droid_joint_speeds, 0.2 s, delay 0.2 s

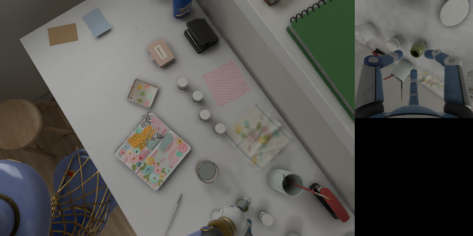R joints 85 70 18 48 -27 30 -106, 219 -758 79, 12 -55 -82, 77 58 -28, 53, tips 0 -35 146, 30 17 147, -30 17 147. Torso joints 505. Camera 405 -499 759, 12 3 -99, 20 -98 0

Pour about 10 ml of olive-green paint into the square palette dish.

[-0.05, 0.30, 0.04, -0.40, 0.01, 0.09, -0.10, 0.62, 0.000, 0.000, 0.000, 0.000, 0.000, 0.000, 0.000, 0.000, 0.000, 0.000]
